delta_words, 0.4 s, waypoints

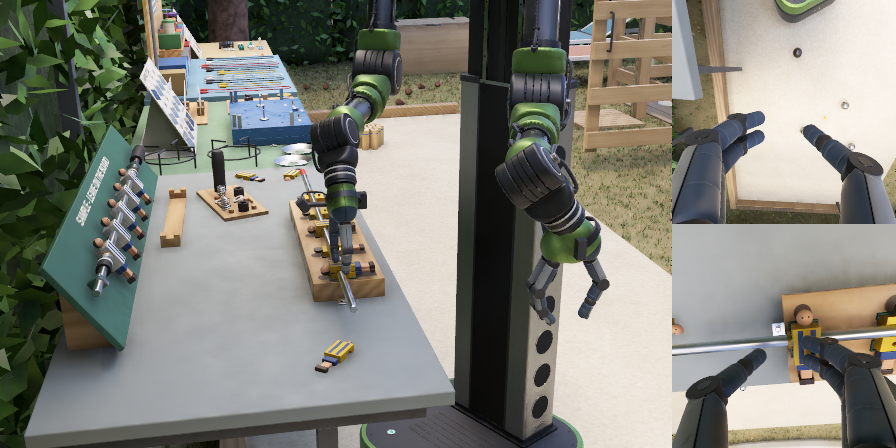R -3 609 1446, 0 100 0, -14 0 99, 38, tips 0 -28 146, 12 27 146, -12 28 147. L 340 579 1151, 0 100 0, 99 0 14, 41, tips 0 30 146, 12 -29 147, -12 -29 146. Base. Camera 1514, -1 35 94, 100 3 0

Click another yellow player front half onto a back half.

R down 13 tipaway 0 close 1t500500500i500500500m500499500 L away 1 open 1t500499500i500500500m500501500 B500500500
